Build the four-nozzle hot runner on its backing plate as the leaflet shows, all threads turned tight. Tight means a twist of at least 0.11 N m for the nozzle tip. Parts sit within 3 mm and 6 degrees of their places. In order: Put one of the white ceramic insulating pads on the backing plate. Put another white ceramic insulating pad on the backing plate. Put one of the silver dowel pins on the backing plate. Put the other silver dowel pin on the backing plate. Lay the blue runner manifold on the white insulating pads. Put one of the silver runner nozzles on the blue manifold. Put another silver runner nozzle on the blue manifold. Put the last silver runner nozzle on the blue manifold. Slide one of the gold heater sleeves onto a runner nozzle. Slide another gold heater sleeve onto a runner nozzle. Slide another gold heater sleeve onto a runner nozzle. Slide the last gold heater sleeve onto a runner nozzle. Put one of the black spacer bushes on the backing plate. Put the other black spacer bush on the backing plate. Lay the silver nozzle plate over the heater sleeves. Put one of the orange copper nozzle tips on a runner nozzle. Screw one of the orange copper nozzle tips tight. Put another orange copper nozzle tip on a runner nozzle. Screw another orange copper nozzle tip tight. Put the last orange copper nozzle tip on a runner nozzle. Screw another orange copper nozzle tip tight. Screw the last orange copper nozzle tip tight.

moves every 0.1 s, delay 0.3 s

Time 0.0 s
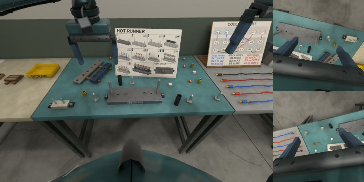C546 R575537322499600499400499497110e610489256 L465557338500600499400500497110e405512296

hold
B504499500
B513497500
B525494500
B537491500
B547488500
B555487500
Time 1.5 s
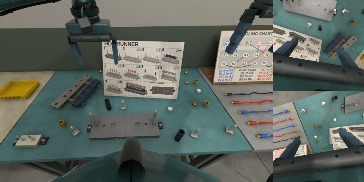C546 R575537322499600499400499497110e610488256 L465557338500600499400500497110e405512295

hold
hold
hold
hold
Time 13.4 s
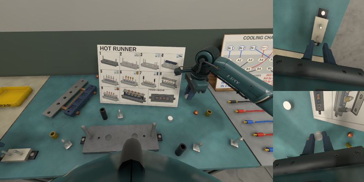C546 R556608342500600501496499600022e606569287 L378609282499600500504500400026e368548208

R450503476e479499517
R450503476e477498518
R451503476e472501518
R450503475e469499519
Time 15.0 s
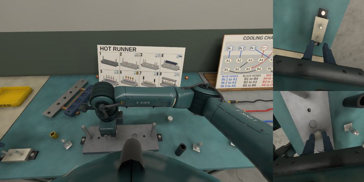C546 R474614301501600500496500600022e550570308 L378609282499600500504500400026e368548208

hold
hold
R501502501
R501505502500500501500
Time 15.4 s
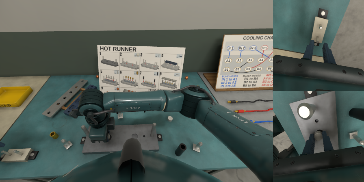C546 R469617299501600500496500600022e543571306 L378609282499600500504500400026e368548208

R501506502
R500506500
R500506500
R500505500
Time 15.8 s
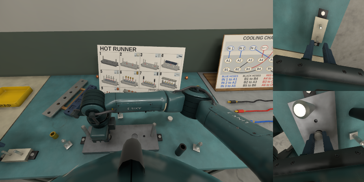C546 R469618299500600500496500600022e544572306 L378609282499600500504500400026e368548208

hold
hold
hold
R500503500
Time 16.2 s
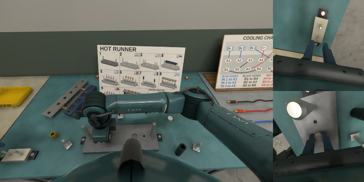C546 R469620299500600500496500600022e544572306 L378609282499600500504500400026e368548208

R500504500
R500504500
hold
hold
R500500500
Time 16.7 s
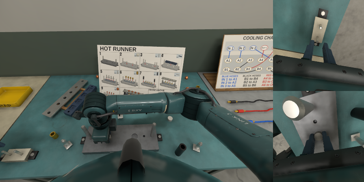C546 R469621299500600500496500600022e544573306 L378609282499600500504500400026e368548208

hold
hold
hold
R500500500500500500511
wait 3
R501495501
R503481502
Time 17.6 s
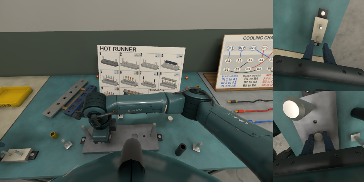C546 R469621299500600500496500600033e544573306 L378609282499600500504500400026e368548208

R510473507500501500509
R523476518
R536485527
R543496530
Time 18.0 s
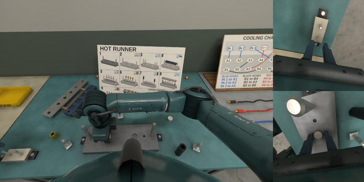C546 R470617300500600500496500600033e544571306 L378609282499600500504500400026e368548208

R546503528
R548505523
R550505518500499499500
R551506514
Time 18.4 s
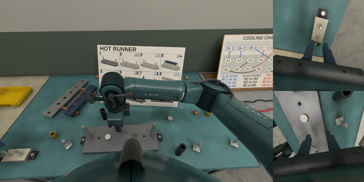C546 R486610311499600500497500600042e563566309 L378609282499600500504500400026e368548208

R552506511
R553506509
R553506509
R552506509
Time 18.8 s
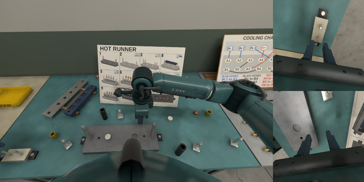C546 R508613319500600500496500600042e585565304 L378609282499600500504500400026e368548208

R547508507500500499500
R537511505
R524511504
R511506502
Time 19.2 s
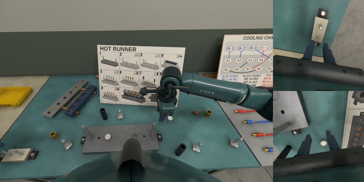C546 R531615322500600500496500600042e603563293 L378609282499600500504500400026e368548208

hold
hold
hold
hold
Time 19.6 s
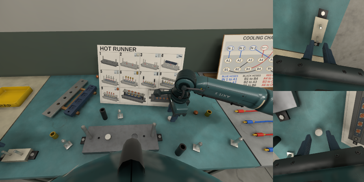C546 R540619324500600500496500600042e607563290 L378609282499600500504500400026e368548208

R500508501499501499500
R500515502
R500516501
R500512500
R500506500
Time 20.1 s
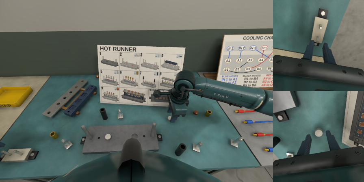C546 R540621324501600499497501600042e606563290 L378609282499600500504500400026e368548208

hold
hold
R500500500500500500460
R500500500500500500460
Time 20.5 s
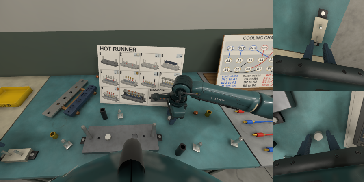C546 R540625324501600499497501600042e605565290 L378609282499600500504500400026e368548208

R500500500500500500463
hold
hold
hold
R498492500
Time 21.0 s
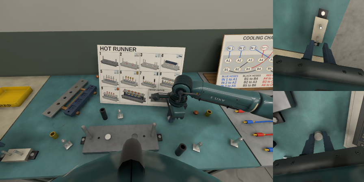C546 R540625324501600499497501600023e605565290 L378609282499600500504500400026e368548208

R494478499
R482471496
R466474492
R454482489
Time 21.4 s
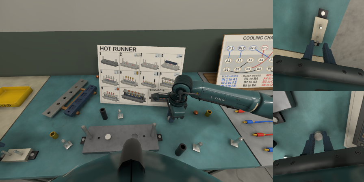C546 R539623324501600499497501600022e605564291 L378609282499600500504500400026e368548208

R450490487
R450494483
R451496478
R456497471
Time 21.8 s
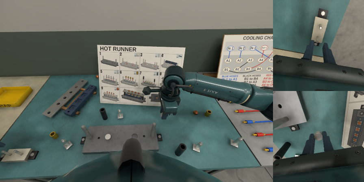C546 R524613320501600499496501600022e592564300 L378609282499600500504500400026e368548208

R463500464e466504510
R472507466e474501507
R483515477e484504502
R492516488e493507499
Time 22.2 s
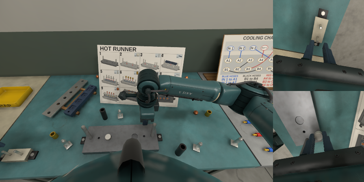C546 R504611309502600499496501600022e575566306 L378609282499600500504500400026e368548208

R497509495
hold
hold
R501503500 L500509502
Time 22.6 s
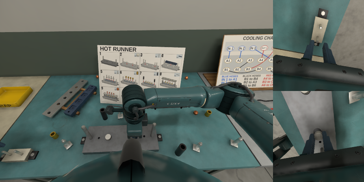C546 R497617301502600499496501600022e571568307 L378609282499600500504500400026e368548208

R501505500500500501500 L501517503500500499500
R500506501 L501517502
R500506500 L500513501500500500474
R500506500 L500507500
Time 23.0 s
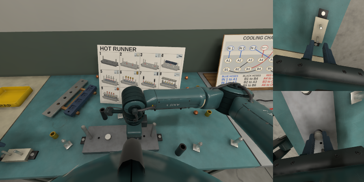C546 R497618301502600499496501600022e571569307 L378612282500600500504500400026e367547209

R500505500
hold
hold
hold
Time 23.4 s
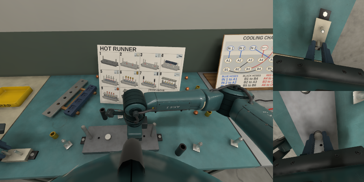C546 R497620301501600499496501600022e571570306 L378616283500600500504500400009e367547210

R500501500501500500510
hold
hold
hold
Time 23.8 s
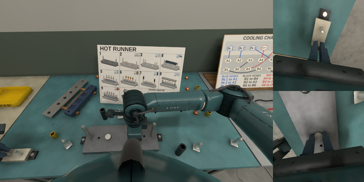C546 R497620301501600499496501600023e571570306 L378616283500600500504500400007e367547210

R500491500499498500500 L500494500
R500476501499496501500 L500482500
R501461501499492501500 L506471501
R503452499499486502500 L515464503e499502503
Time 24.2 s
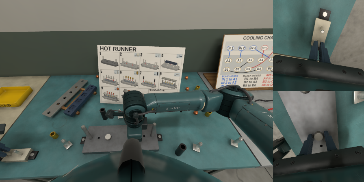C546 R497620301501600500496500600032e571569306 L378616283500600500504500400007e367547210

R511452498499482503500e513468506 L526464505e497502510
R523457496499481503500e527464501 L538469508e493498520
R535468494499482503500e539474493 L546475509e492492528
R544482493499482503500 L549480509e492489534
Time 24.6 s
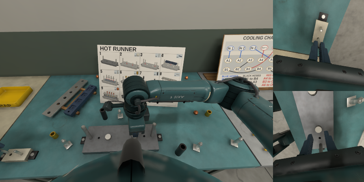C546 R498602300498600498480502598032e574558309 L382603283500600500504500400007e367547211

R549492492498481503500 L550482510
R551498491498481503500 L550483510
R552500491498482503500 L550484510
R552501491498482502500 L551484510
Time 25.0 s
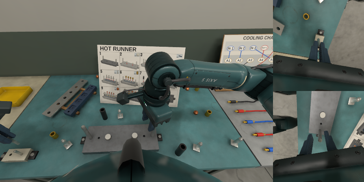C546 R514591298494600496453501589032e594552303 L402592287499600500504500400007e364543226

R552503491498481502500 L551483510e510474557
R552505491497481502500 L549483509e516471555
R549513492497481501500 L550484510
R542525493498481501500 L551486510
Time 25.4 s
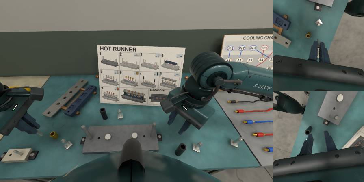C546 R537591294491599490431501572032e617551283 L424585292499600500504500400007e365533250

R531534494497482501500 L549495510
R518535496498485501500 L546511509
R507527498499489500500 L535529508
R502512500499495500500 L519544505e516512524
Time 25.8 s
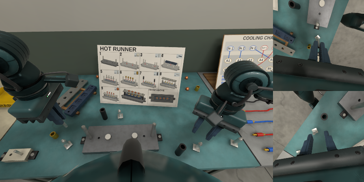C546 R556598290491598483414501550032e628549263 L446579296499600500504500400007e377522274

L506550502
L501549500
L499540500
L499528500
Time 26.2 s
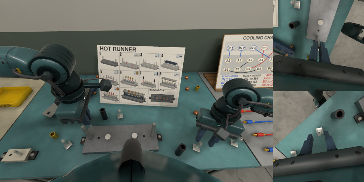C546 R559608289492598480408501539032e628550262 L459593298500600499504500400007e386526286

L500516500
L500506500
hold
hold
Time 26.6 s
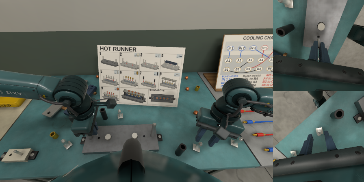C546 R559607289492598480408501539032e628550262 L459608298500600500504500400007e387533289

L499503500
L500507500
L500509500
L500508500
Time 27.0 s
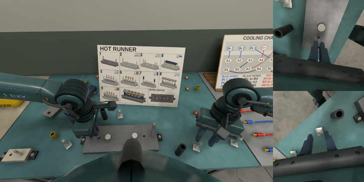C546 R559607289492598480408501539032e628550262 L459610299500600500504500400007e387534289

L500509500
L500511500
hold
L500502500
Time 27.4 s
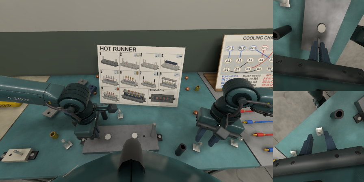C546 R559607289492598480408501539032e628550262 L459613298500600500504500400007e388536289

hold
hold
L500500500500500500510
hold
hold
